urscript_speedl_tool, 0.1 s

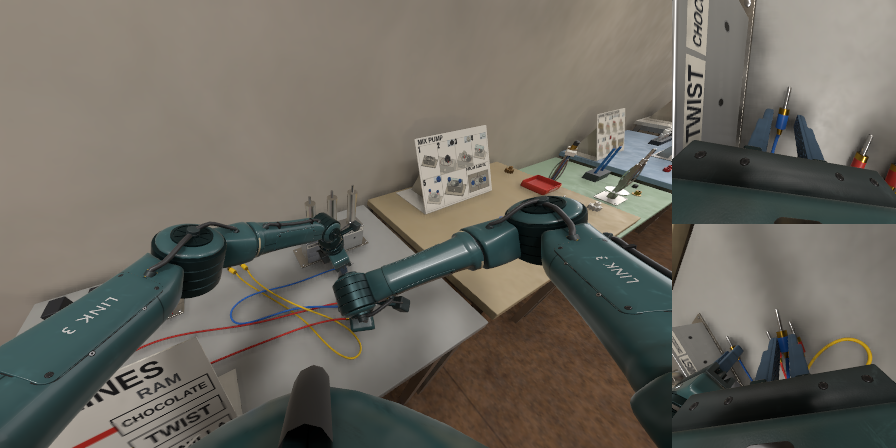R 66 514 305, 17 89 43, 12 41 -90, 13. L 17 556 473, 21 95 23, 40 13 -91, 30. Base. Camera 576, 0 63 77, 100 0 0

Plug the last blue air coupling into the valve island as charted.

speedl(in_tool([0.000, 0.000, 0.000, 0.00, 0.00, 0.00]), a=5) # right
rq_move(255) # right
speedl(in_tool([-0.004, 0.002, 0.000, 0.02, -0.08, 0.02]), a=5) # left
rq_move(254) # left
set_base([0.000, 0.000, 0.00])
